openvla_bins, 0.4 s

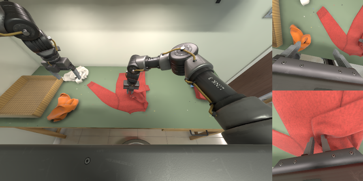R -52 14 732, -17 57 80, 98 4 18, 24. L -400 -79 539, 0 58 81, 100 0 0, 110. Base. Head 0 54. Camera 1414, 0 -58 -81

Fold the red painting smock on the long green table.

135 103 99 128 133 125 55 128 128 128 128 128 128 255 128 128 128 128 128
